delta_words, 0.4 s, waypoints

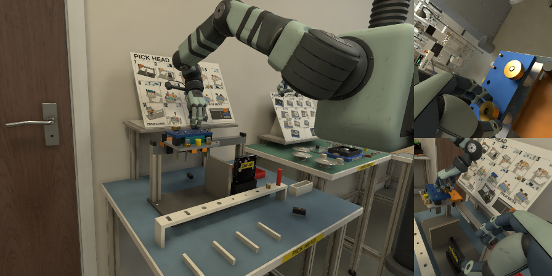R 310 3 899, -23 82 -53, -91 1 41, 35, tips 12 15 104, 20 63 105, 5 64 105, -9 34 55. L -37 122 774, 0 100 -1, -33 1 94, 25, tips 11 -20 104, 20 -57 105, 5 -58 106, -9 -36 47. Base. Camera 401, 1 21 98, 100 -5 0

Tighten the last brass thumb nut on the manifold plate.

R right 0 tipaway 0 open 1t500500500i500500500m500500500r500500499 L left 1 near 1 ccw 45 tipleft 1 open 10t501505500i500495500m500495500r500502506 B500500500
